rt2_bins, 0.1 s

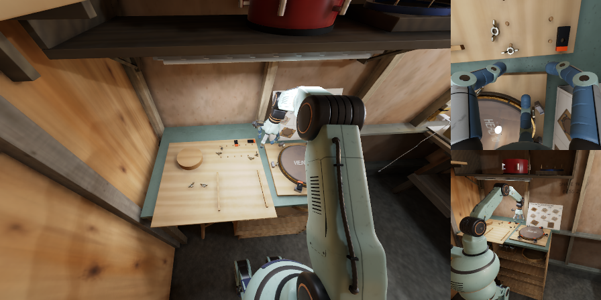R 607 -67 93, 0 12 -99, 81 -58 -7, 68, tips 0 -42 147, 36 21 147, -36 21 147. Base. Head -5 50. Camera 49 203 708, 64 -6 -77, -9 -100 0

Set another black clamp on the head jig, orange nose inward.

0 135 149 126 131 133 96 133 128 128 128 128 128 128 128 128 128 128 128 128 128 128
